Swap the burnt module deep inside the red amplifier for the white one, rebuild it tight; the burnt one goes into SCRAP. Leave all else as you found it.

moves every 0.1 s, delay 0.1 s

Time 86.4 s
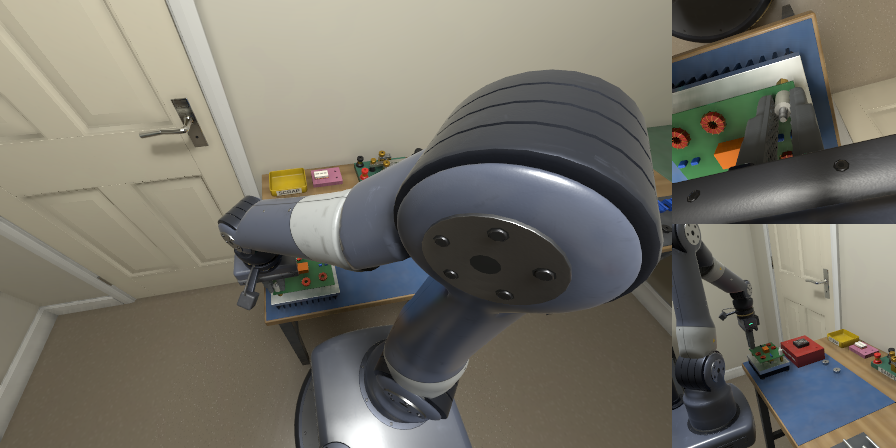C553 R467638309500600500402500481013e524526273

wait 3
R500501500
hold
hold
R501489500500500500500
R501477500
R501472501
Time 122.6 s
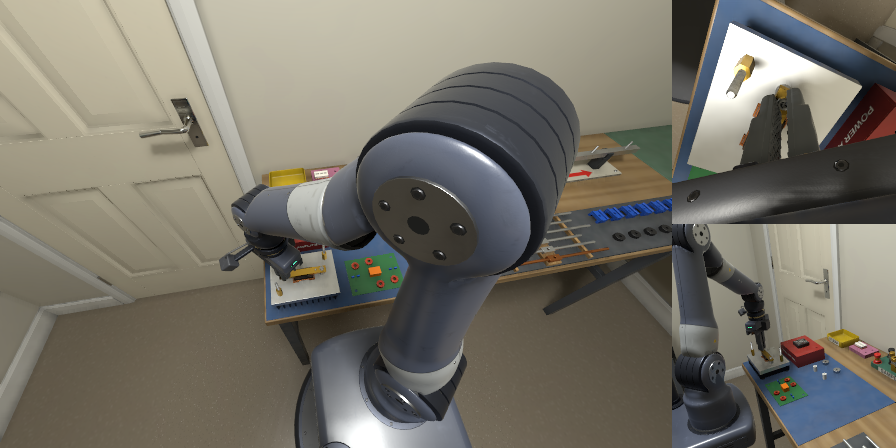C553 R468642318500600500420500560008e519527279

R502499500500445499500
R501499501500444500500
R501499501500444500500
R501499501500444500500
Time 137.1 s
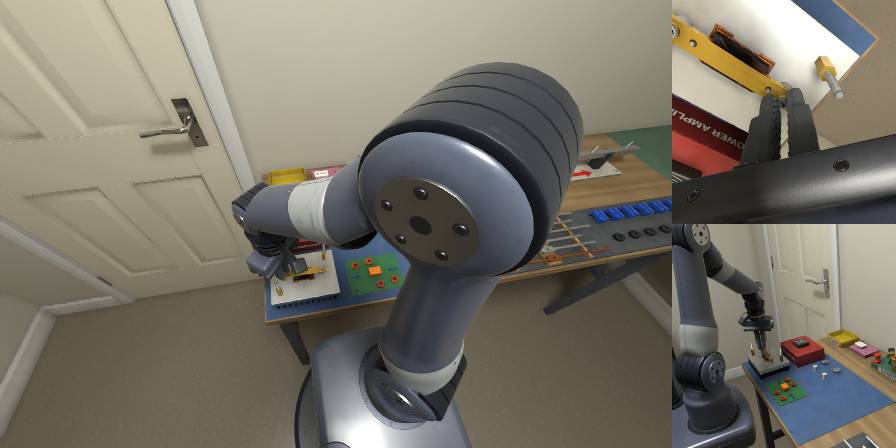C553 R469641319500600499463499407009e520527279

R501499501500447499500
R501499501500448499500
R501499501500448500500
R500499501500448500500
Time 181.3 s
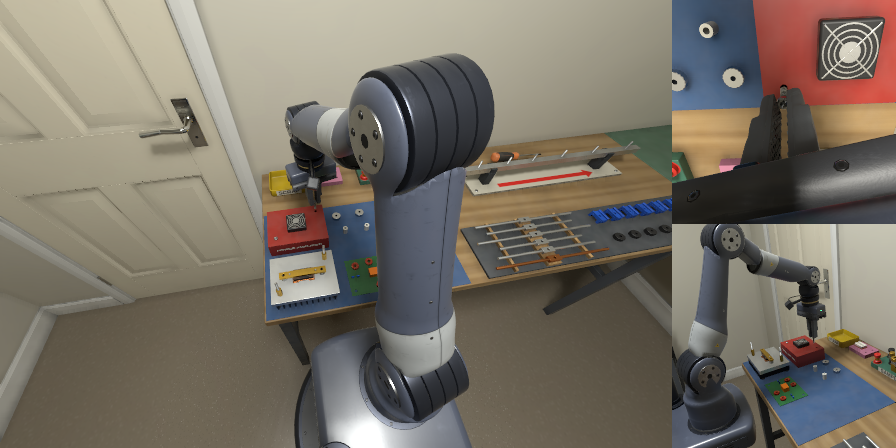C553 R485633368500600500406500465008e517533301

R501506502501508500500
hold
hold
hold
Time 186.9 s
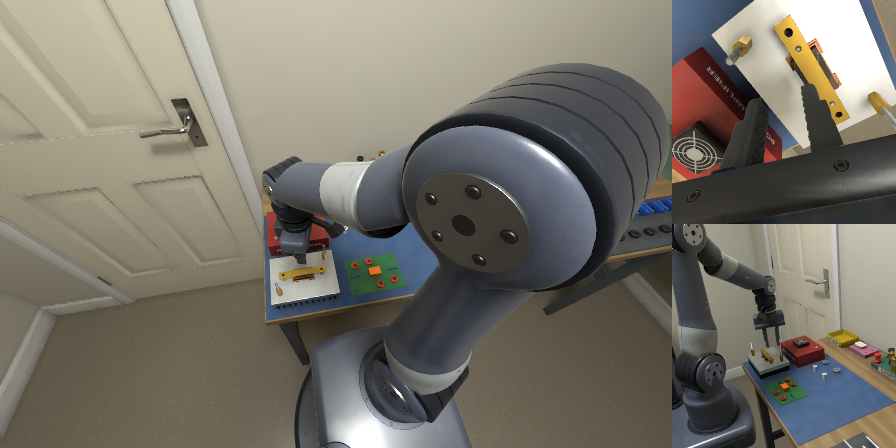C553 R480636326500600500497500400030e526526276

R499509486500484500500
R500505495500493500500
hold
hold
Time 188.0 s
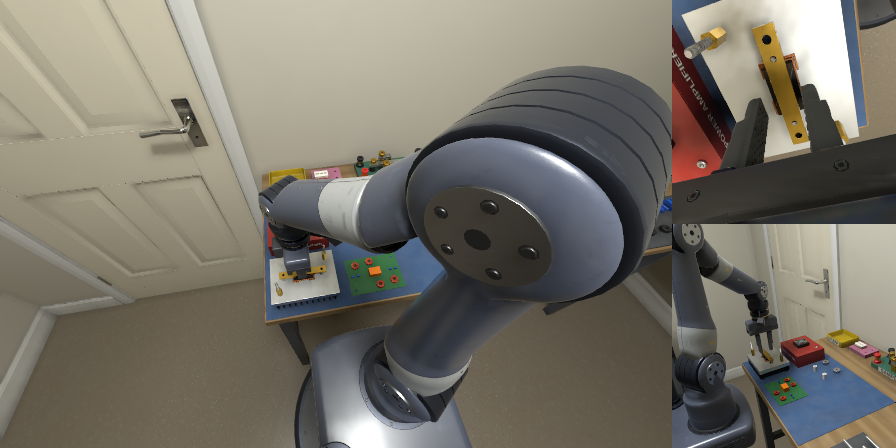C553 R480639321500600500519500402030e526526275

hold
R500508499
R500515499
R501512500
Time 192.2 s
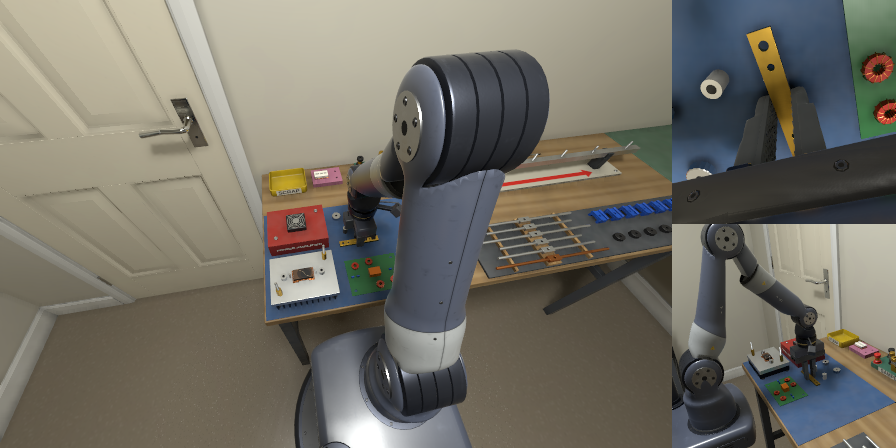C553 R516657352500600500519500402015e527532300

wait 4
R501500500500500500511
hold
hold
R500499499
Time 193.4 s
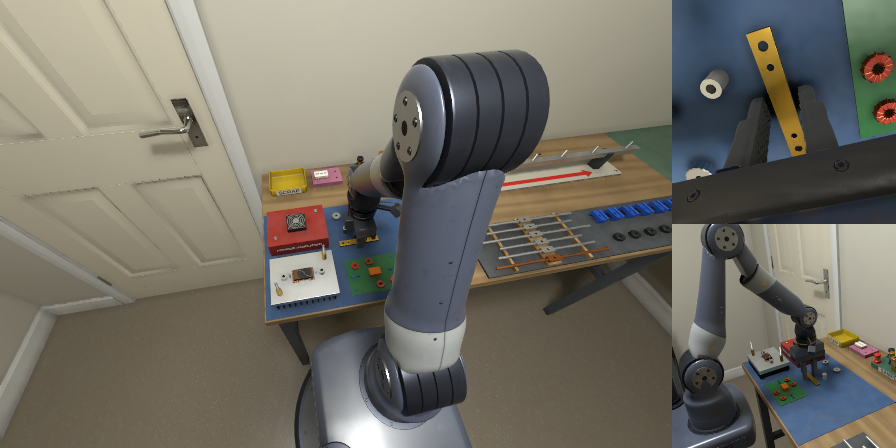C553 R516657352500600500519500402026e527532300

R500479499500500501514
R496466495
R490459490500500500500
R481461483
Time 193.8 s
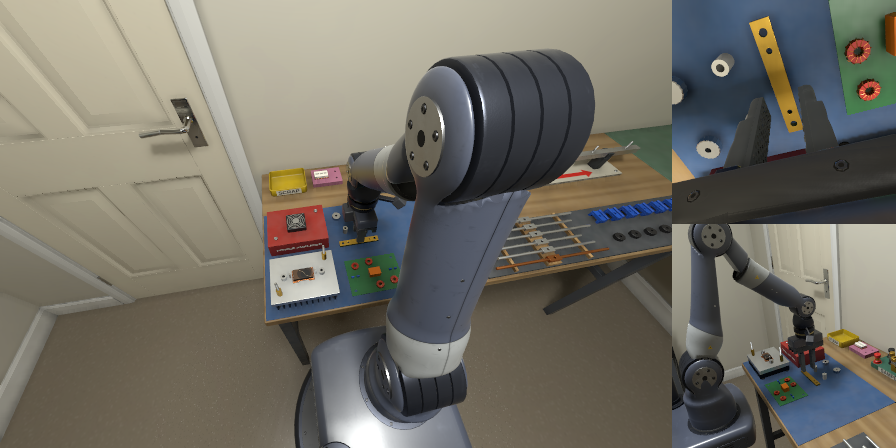C553 R515648352499600500519500402026e528529293

R474466477
R470474473500501500500
R467480471
R464487469
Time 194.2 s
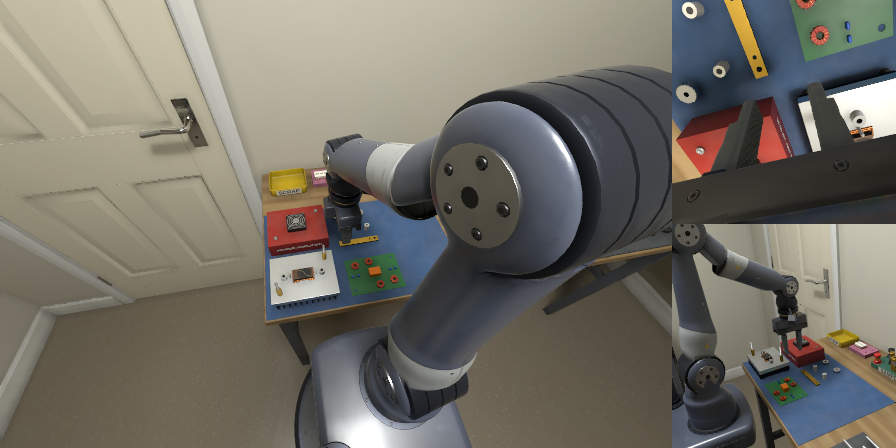C553 R503632341500600500519500402040e530526277

R463494468
R464502469
R465509470
R472517476
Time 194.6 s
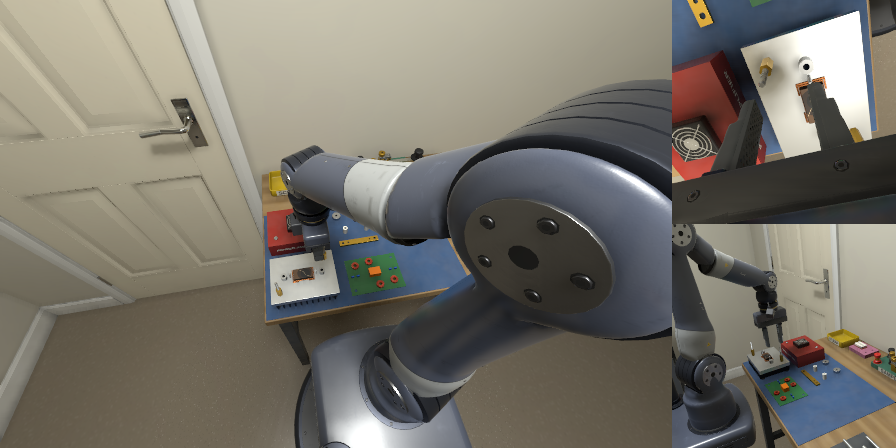C553 R487630327500600500519500402040e531525271

R481522483
R490519492
R496513497
hold
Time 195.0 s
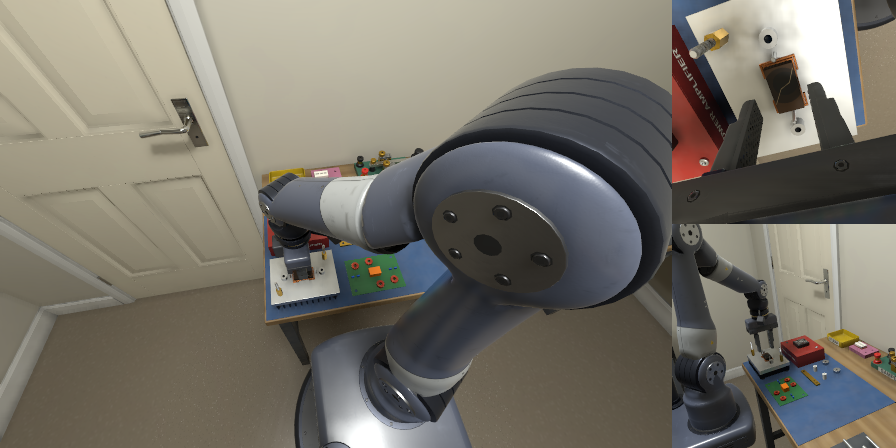C553 R480638321501600500519500402040e527526274

hold
R501500500
hold
R501501500
R501507500
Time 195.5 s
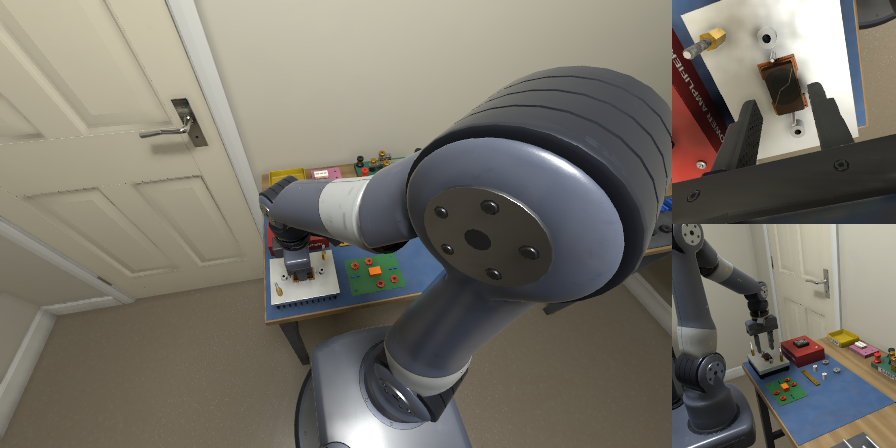C553 R480639321500600500519500402040e526526275

R501514500
R501515500
R500512500
R500508500
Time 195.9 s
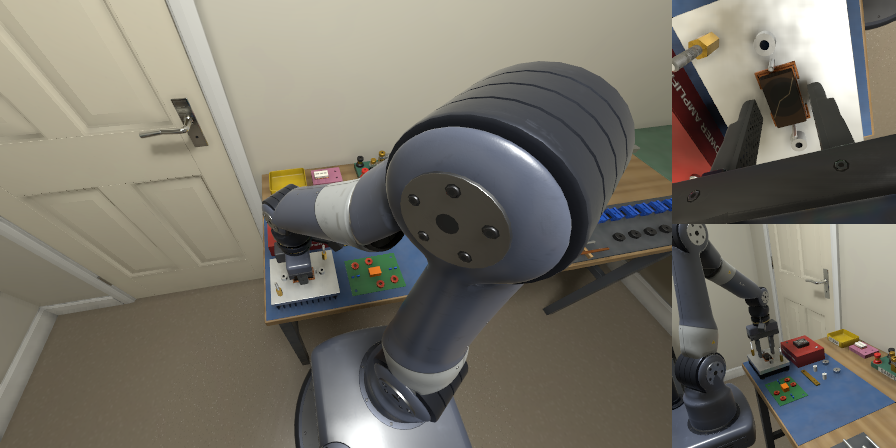C553 R480644321500600500518500402040e524526277

hold
hold
R501500500500500501479
hold
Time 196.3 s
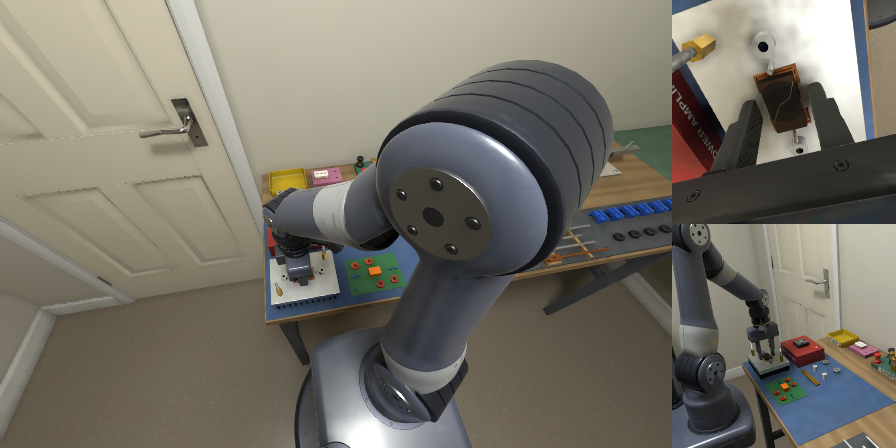C553 R480646321500600500519500402040e522526279

R501500500500500500500
hold
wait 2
R500499500500500500493
R500499500500500500504
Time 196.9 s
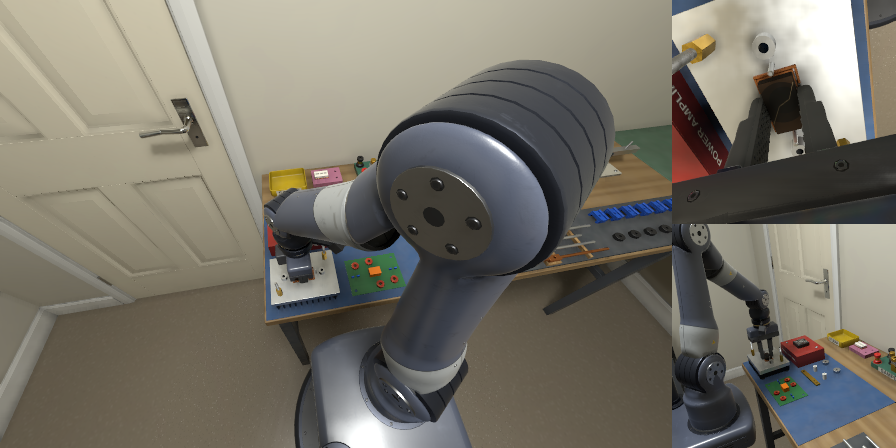C553 R480646321500600500519500402025e522526279

hold
R501500500
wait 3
R501487500
R501474501
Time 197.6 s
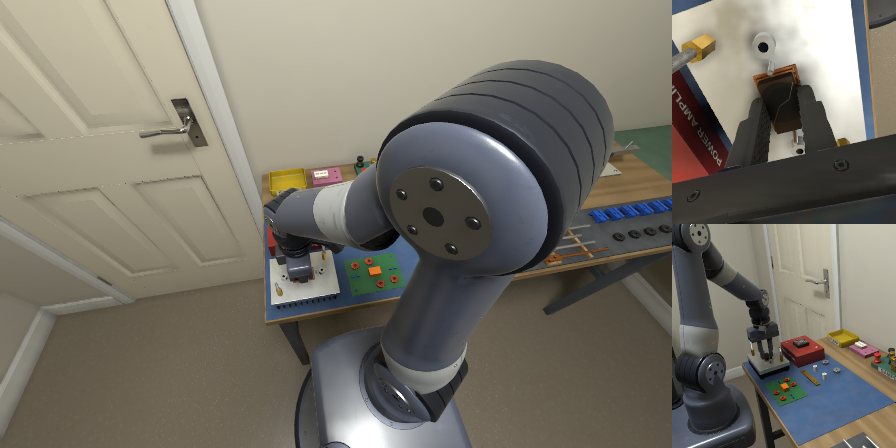C553 R480646321500600500519500402025e522526279

R500470506
R497473515
R493477531
R490482545
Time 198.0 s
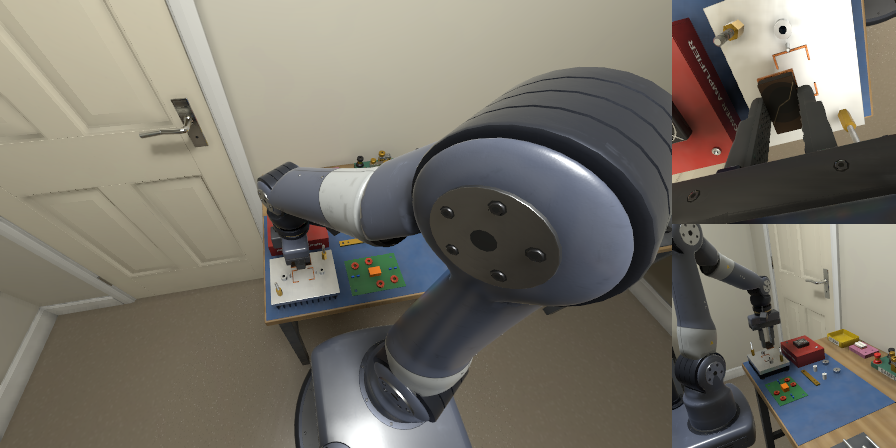C553 R479633326500600500519500402025e527526274

R489487552
R489491553
R488493554
R488495555
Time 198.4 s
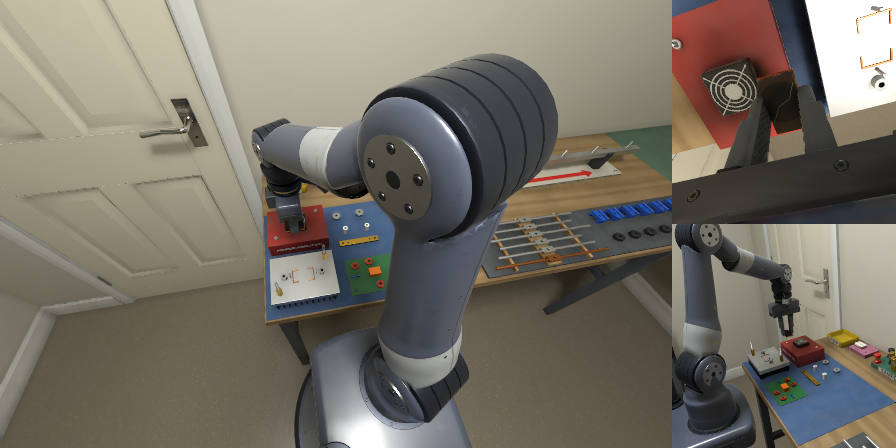C553 R474629345500600499519499402025e520528286

R489498554
R488500555
R488502554
R488504554
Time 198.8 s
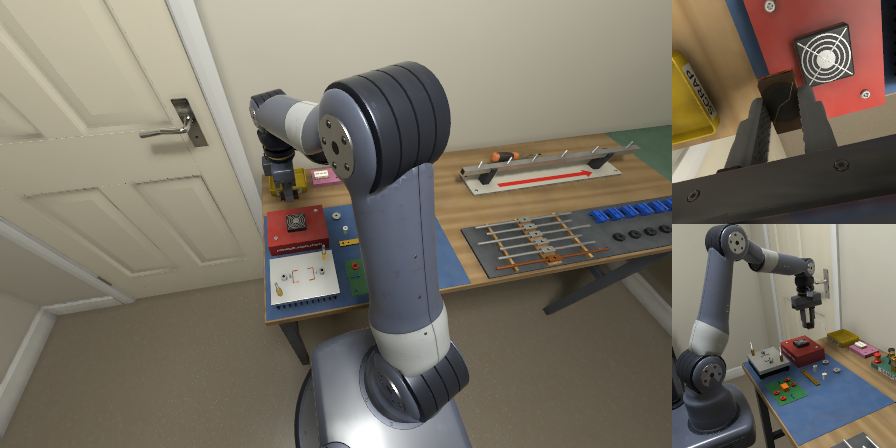C553 R468628372500600499519499402025e511535303

R489507553
R489510552
R489516551
R489521547
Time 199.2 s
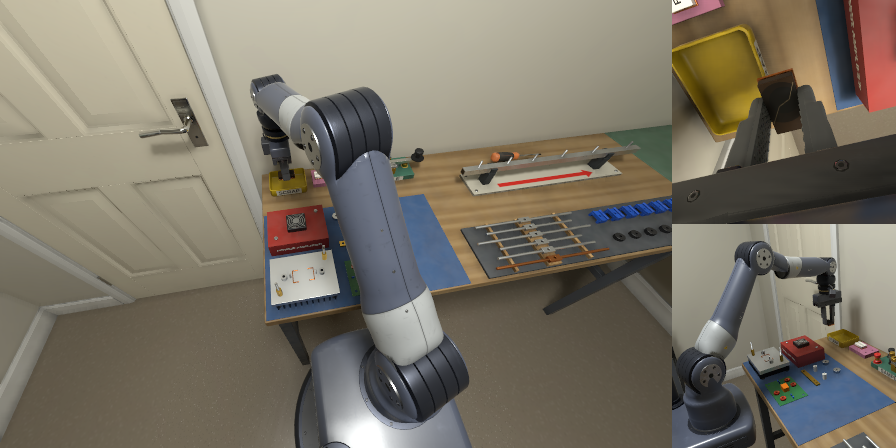C553 R463631392500600499519499402025e504549321

R492525536
R495526523
R498519511
R500511504
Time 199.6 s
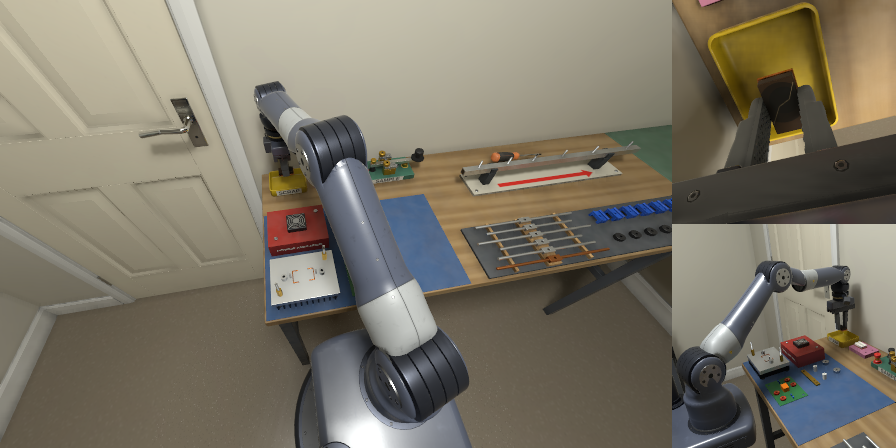C553 R459643408500600499519499402025e499566334

hold
hold
R500499499
hold
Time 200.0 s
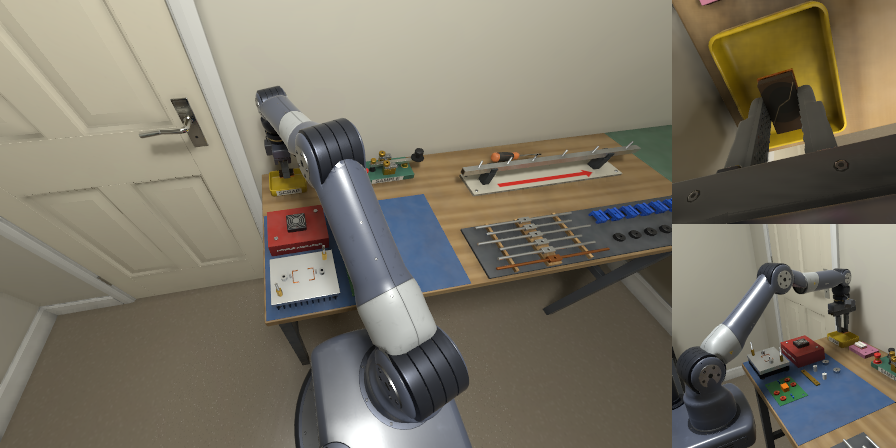C553 R459645409500600500519500402025e498568335

R501499499
hold
R501504499
R501515499
R502522499
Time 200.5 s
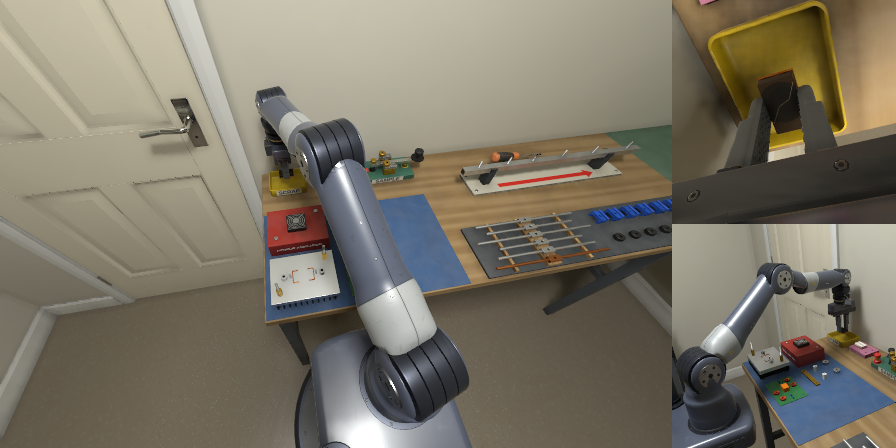C553 R459646409500600500519500402025e498568336

R502521499
R501515499
R501507499
R501501499501499500510
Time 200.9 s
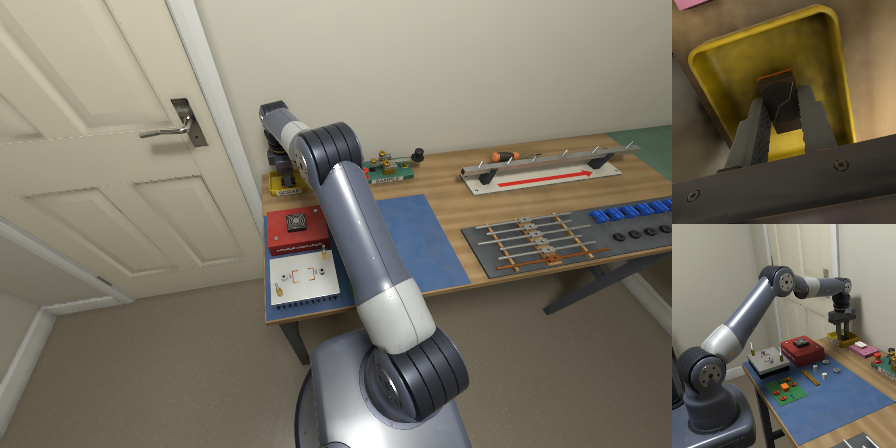C553 R460655409500600500519500402025e498571337

R501499500501499500508
R500499499500500500500
hold
hold
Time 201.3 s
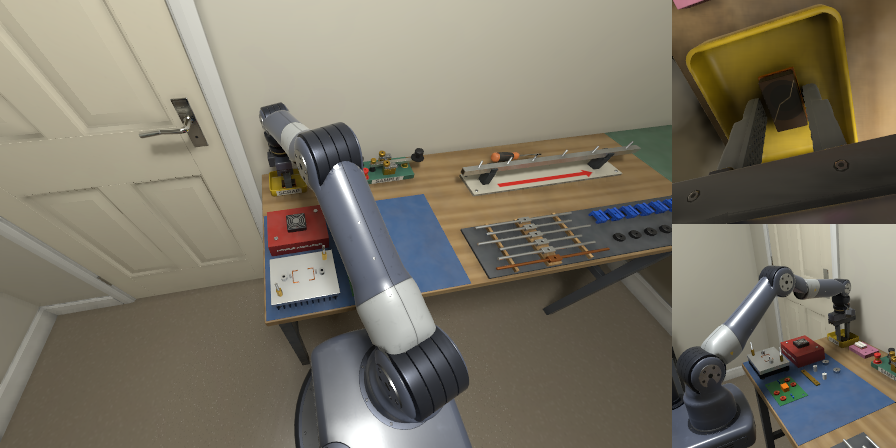C553 R460656409500600500519500402033e498571337

hold
hold
hold
R501498499
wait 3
R501486499
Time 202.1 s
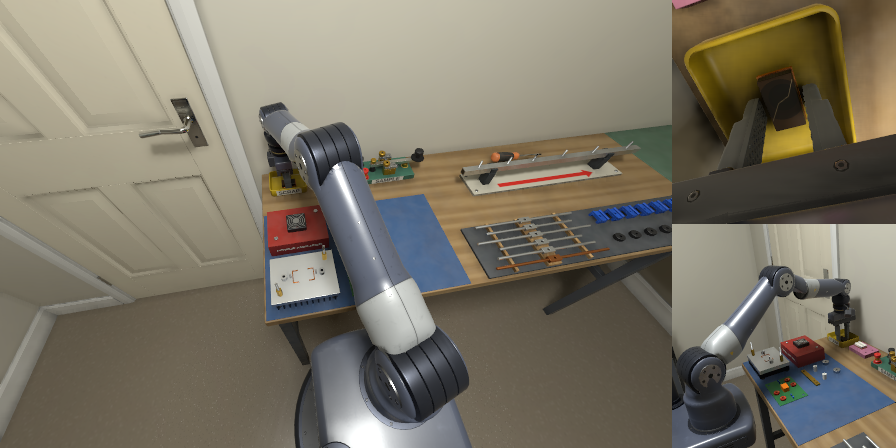C553 R459655409500600500519500402033e498570337

R503474499
R508472501
R516479504500501500509
R531486509
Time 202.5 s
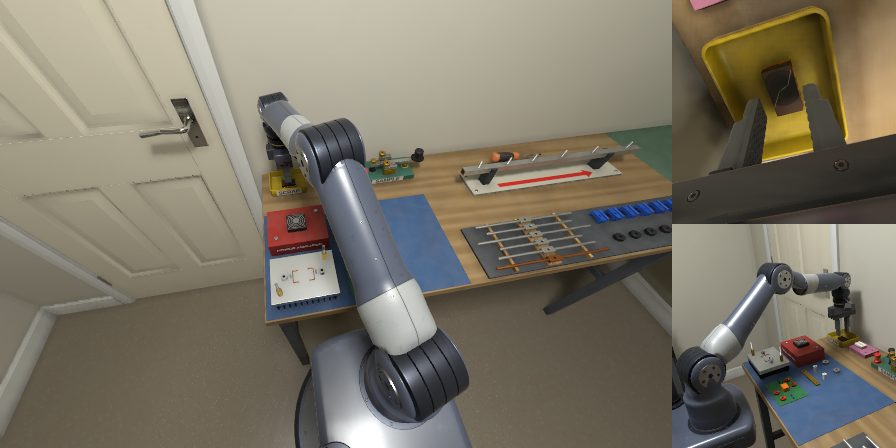C553 R460649409500600500519500402033e499567335

R545493513
R550499514
R546503513
R534508509
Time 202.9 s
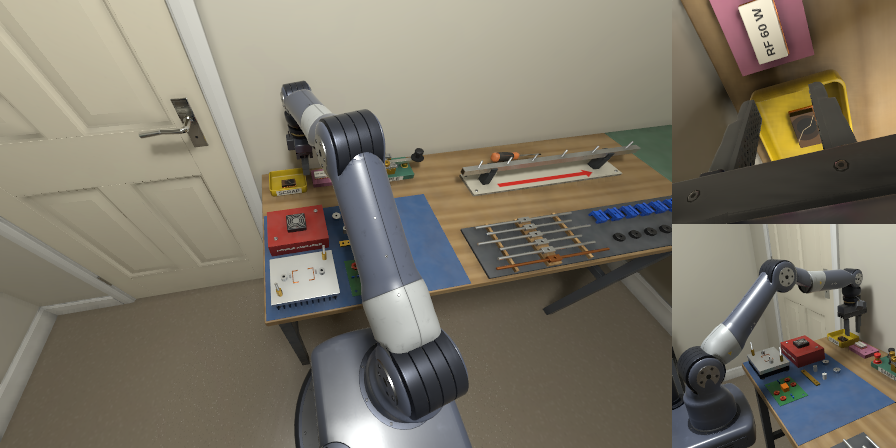C553 R477644414500600500519500402042e507564337

R521509505
R509506502
hold
hold
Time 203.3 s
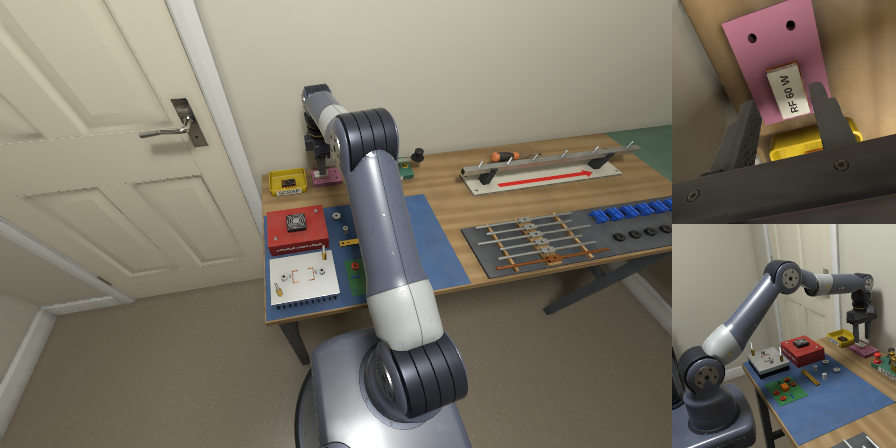C553 R487647417500600500519500402042e512565339

hold
hold
R500504496
R500508494
R500510495
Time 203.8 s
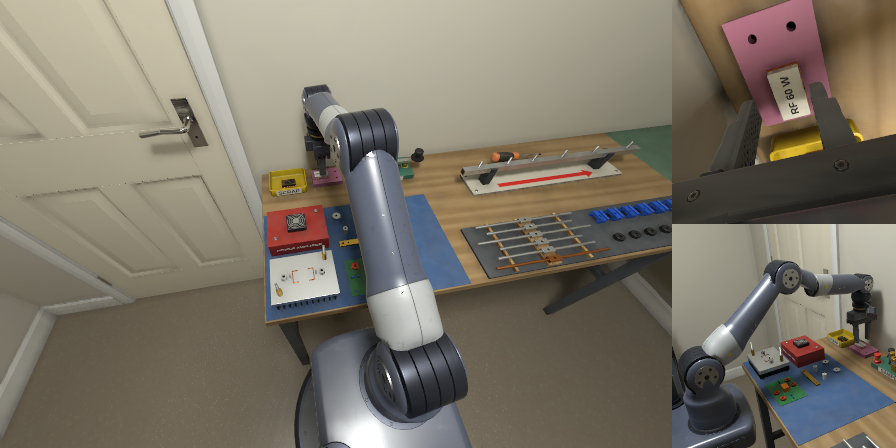C553 R487648417500600500519500402042e512565339

R500509498500499500500
R500506500
R501502500500500500500
hold
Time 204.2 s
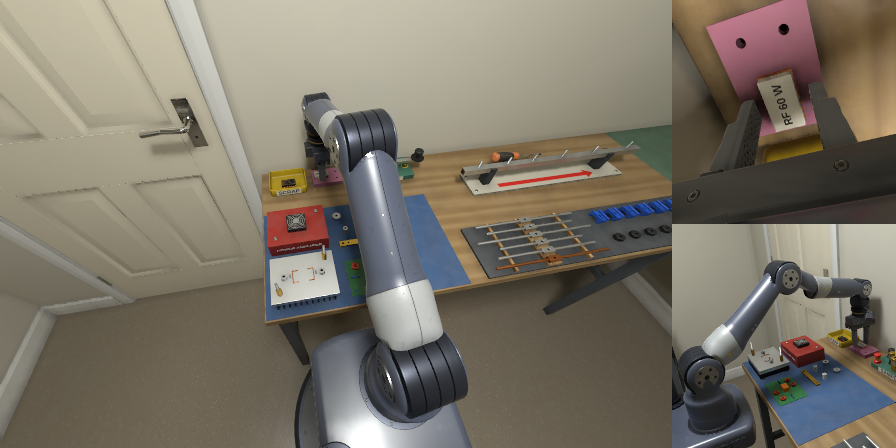C553 R487652416500600500519500402042e511565339

R501499499500500500477
hold
hold
hold
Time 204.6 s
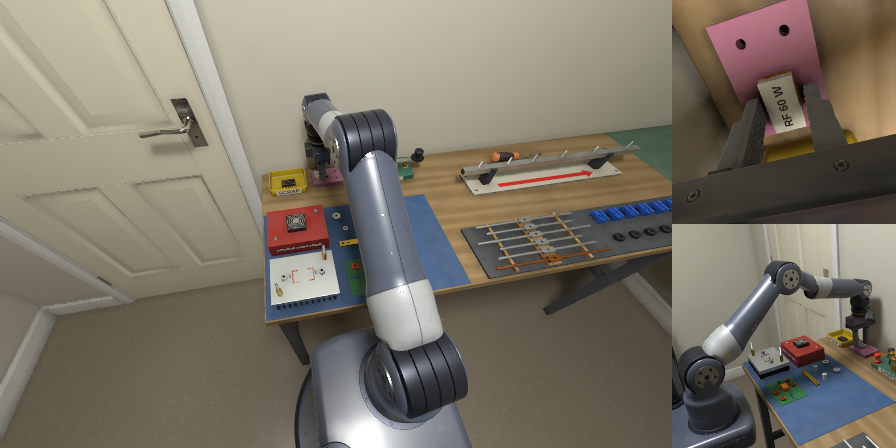C553 R487652416500600500519500402029e511565339

hold
hold
R500499499500500500493
R500499499500500500504
hold
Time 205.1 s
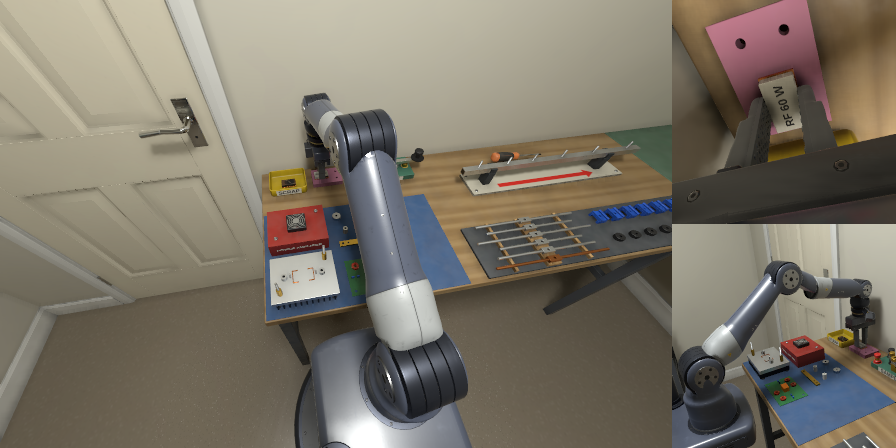C553 R487652416500600500519500402025e511566339

R501499500
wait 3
R501484497
R500468494
R500457485
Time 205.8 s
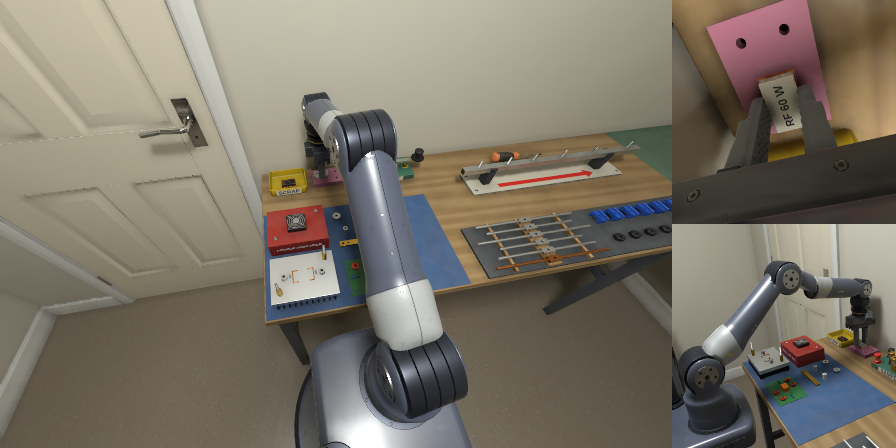C553 R487650416500600500519500402025e512565338

R499457475
R498461464
R497468456500501500500
R497476450
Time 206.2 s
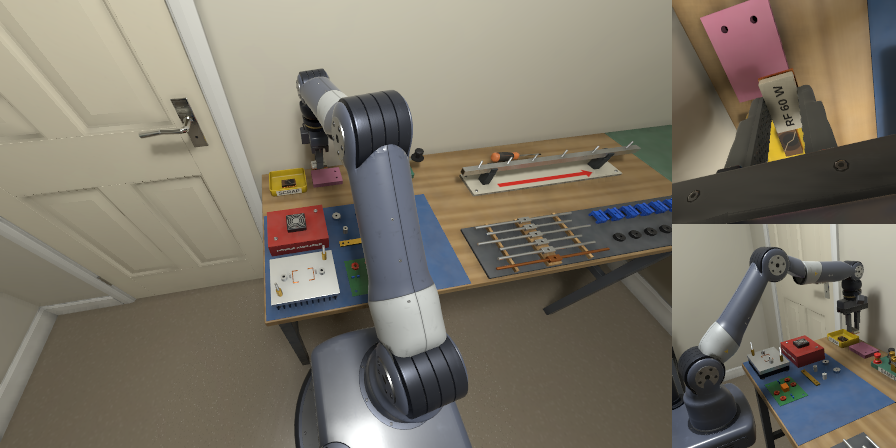C553 R486633406500600500519500402025e513552328

R497483448
R497489447
R497492445
R497496444
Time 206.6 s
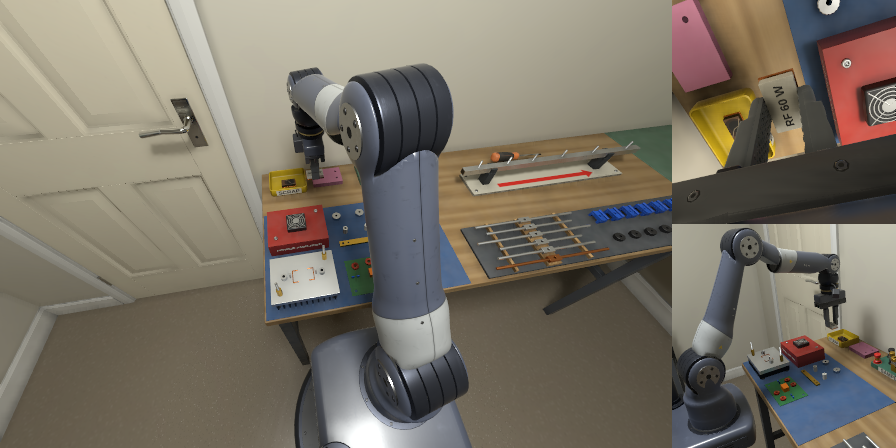C553 R485625384500600501518501402025e516538310

R497499445
R496502445
R496504446
R496507446
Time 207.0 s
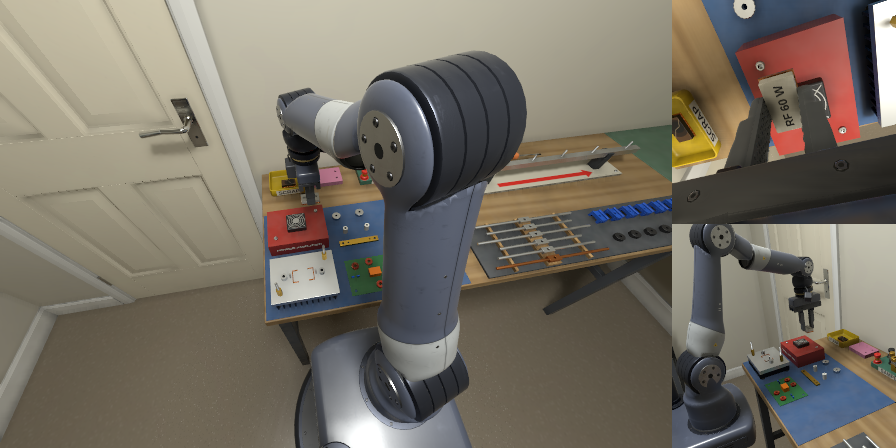C553 R483624363500600501518501402025e520530292

R497510447
R497513448
R497515449
R497519454
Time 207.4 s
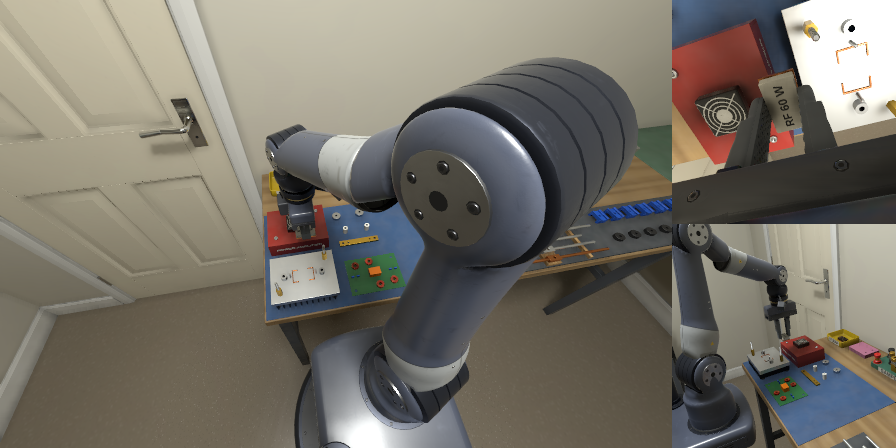C553 R481629337500600501518501402025e525526278

R497523462
R498525477
R500522491
R501516499
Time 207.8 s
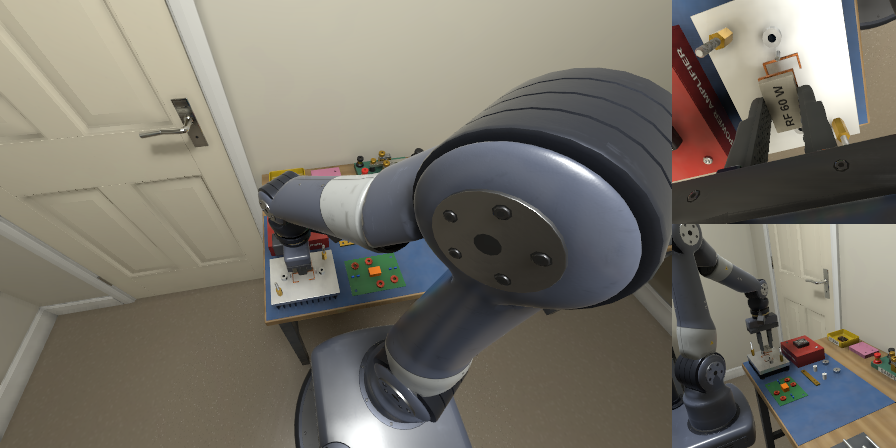C553 R480638321501600500518500402025e526526275

R501511500500500501500
hold
R501501500
hold
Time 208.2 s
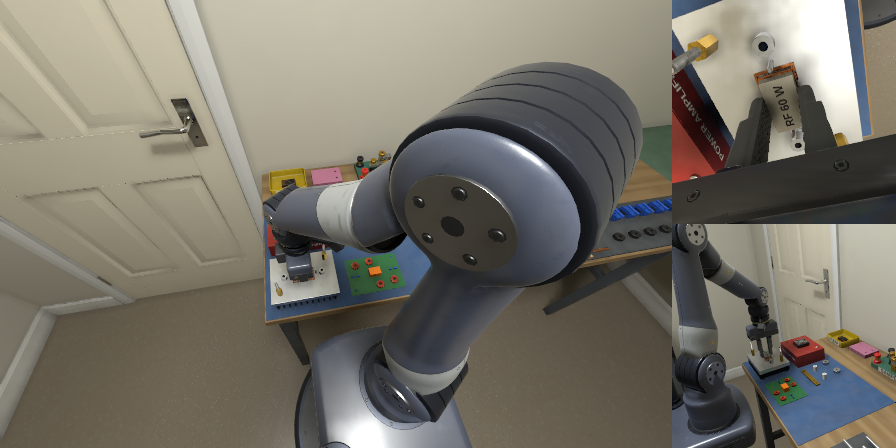C553 R480644321500600500518500402025e524526277

hold
hold
hold
R500500501
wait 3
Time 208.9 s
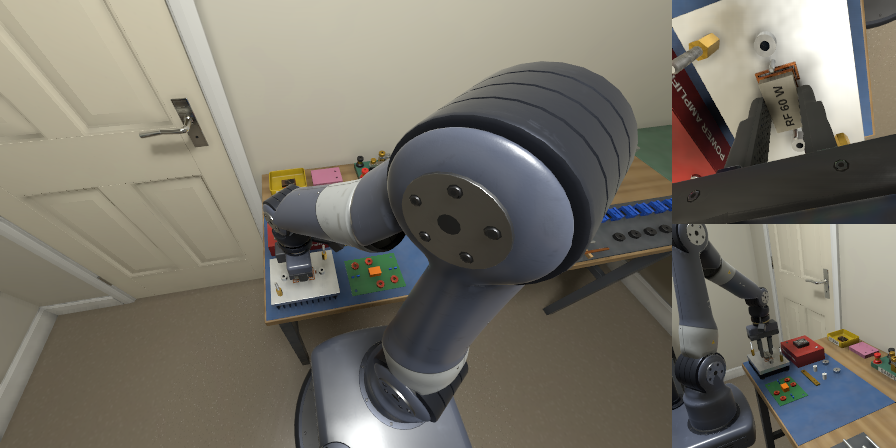C553 R480644321500600500518500402025e524526277

R500500500503500502500
R499501500505500504500
R500502500503500504500
R500502500
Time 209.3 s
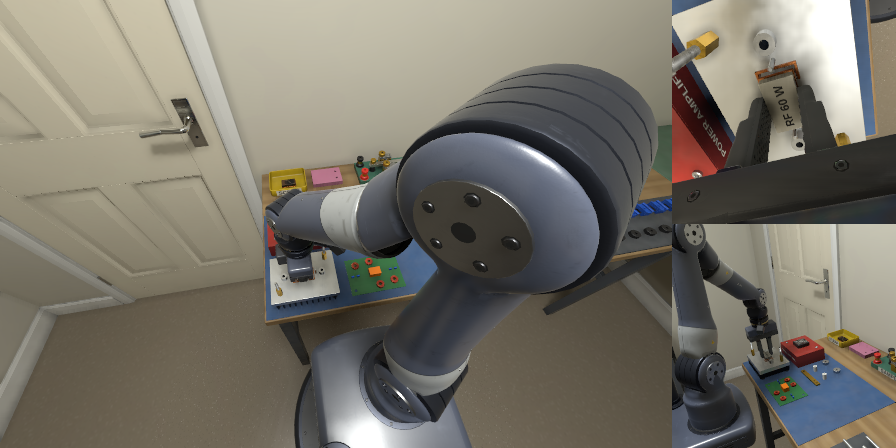C553 R480644321496600504518505402025e525526276

R502502499
R503502498
R503503498498500498500
R502503499495500496500
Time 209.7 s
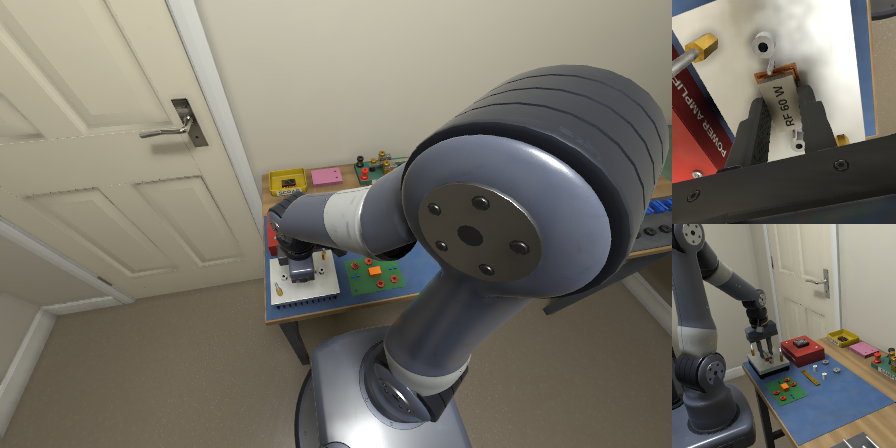C553 R480645321495600505518505402025e526526275

R501504500496500496500
R501504500498500497500
hold
hold
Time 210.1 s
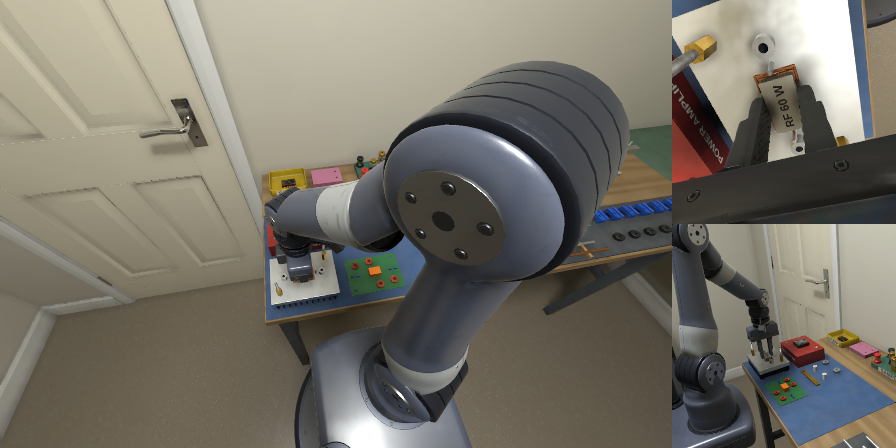C553 R480645321499600500518500402025e523526278

R499500501503500502500
R499498501505500504500
hold
R500500501501500502500
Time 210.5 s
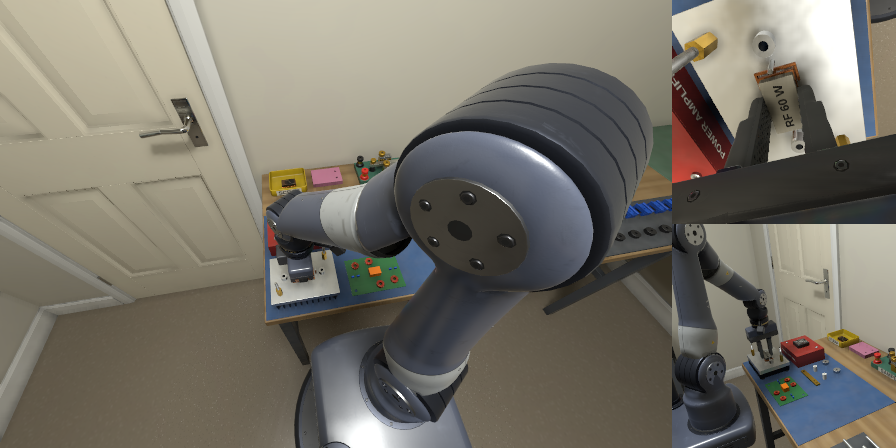C553 R480645321496600504518505402025e525526276

R501501500
R503501499500500500500
R503502499498500498500
R502503499496500496500
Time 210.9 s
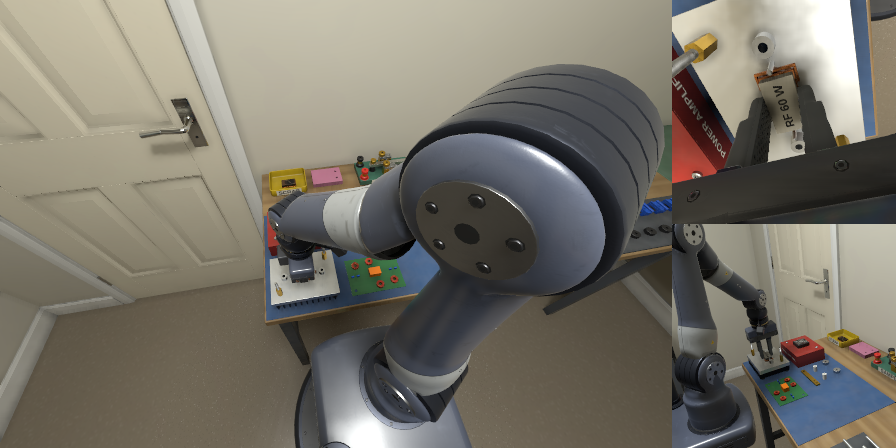C553 R480645321496600504518505402025e525526276

R501503500
R500503500498500499500
R500503500
hold
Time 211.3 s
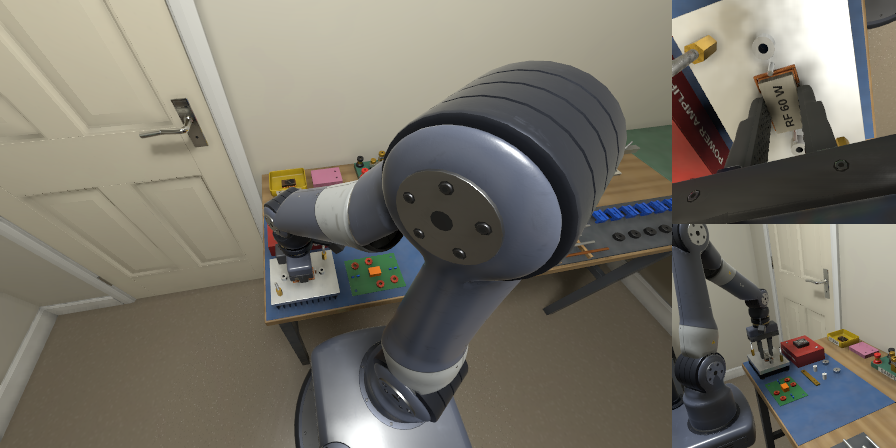C553 R480645321500600500518500402025e523526278

R500502500500500500500
hold
hold
R499500501502499503500
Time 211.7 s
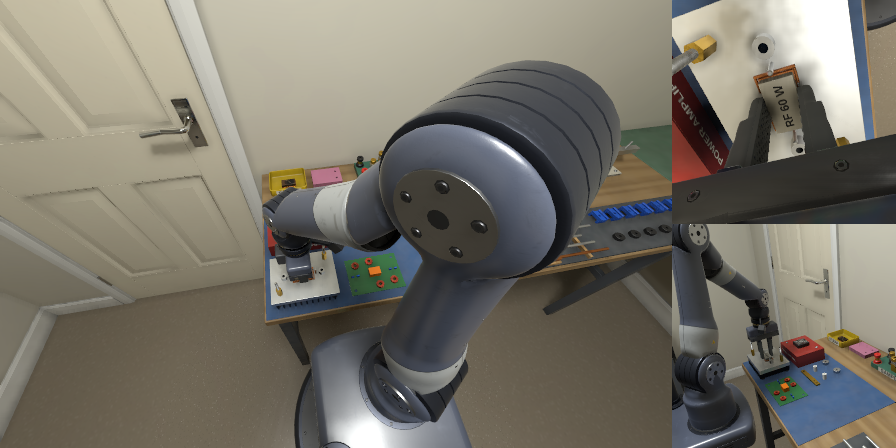C553 R480645321501600500518500402025e523526278

R498498501505499505500
R498499501504499505500
hold
R500501500
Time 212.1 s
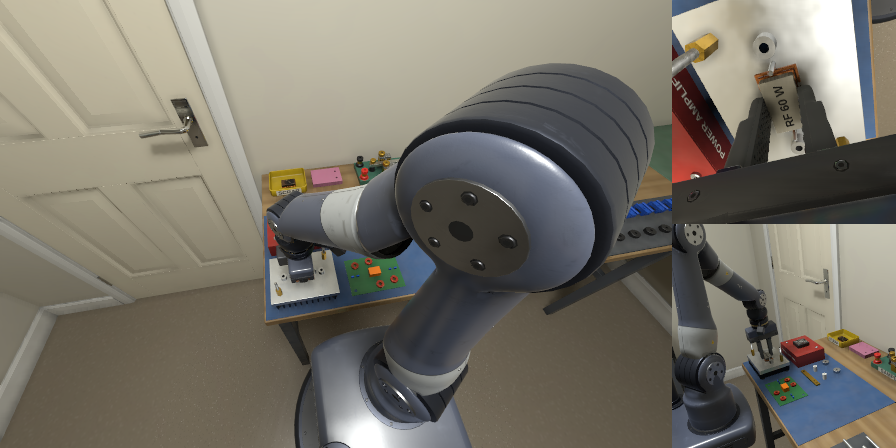C553 R480645321496600504519505402025e524526276

R501502499500500501500
R501502499498500499500
R501503499496500497500
R500504500496500497500
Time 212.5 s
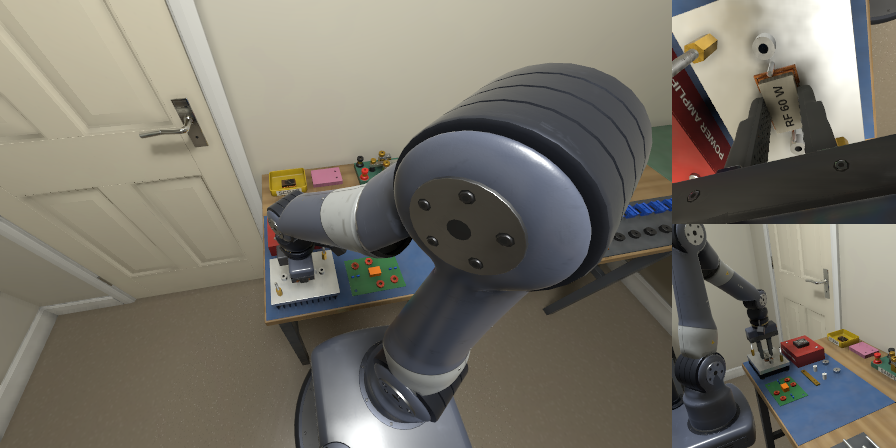C553 R480645321498600503519503402025e524526276

hold
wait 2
R500501500
R500499500500500500500
hold
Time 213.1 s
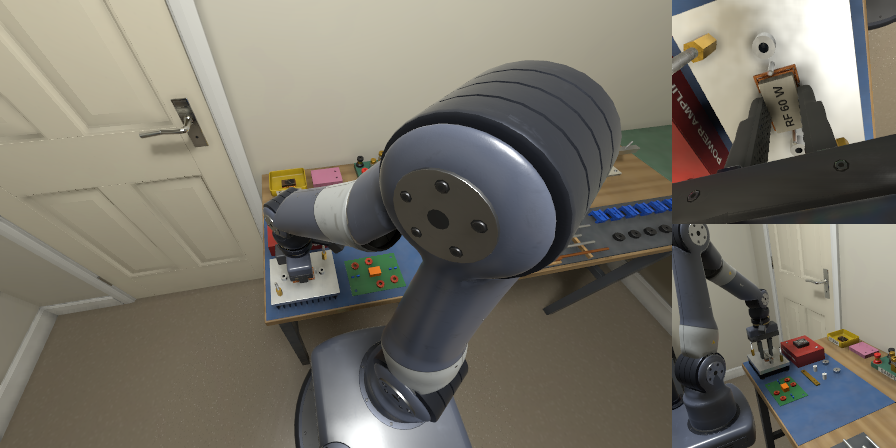C553 R480645321500600500519500402025e523526278

hold
hold
R500500500
R500501500
R500502500
R500503500
R500502500
hold
hold
R501502500
hold
R501501500
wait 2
R501502500
